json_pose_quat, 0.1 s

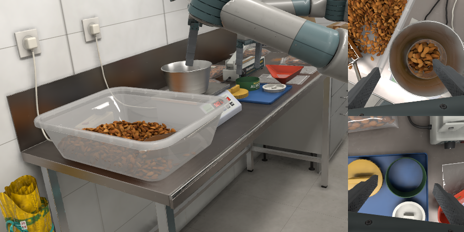R 778 -83 96, 12 1 -99, 9 -100 0, 120. L 643 359 240, 14 18 -97, 76 -65 -1, 114. Base. Camera -396 1210 508, 76 -56 -33, -61 -78 -10
{"right": {"position": [0.778, -0.083, 0.096], "rotation": [0.002, -0.997, -0.043, -0.062], "gripper": 0.120}, "left": {"position": [0.643, 0.359, 0.240], "rotation": [0.053, -0.901, -0.418, -0.103], "gripper": 0.114}, "base": [0.000, 0.000, 0.000]}

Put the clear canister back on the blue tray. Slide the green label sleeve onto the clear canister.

{"left": {"position": [0.680, 0.335, 0.237], "rotation": [0.041, -0.918, -0.381, -0.099]}}
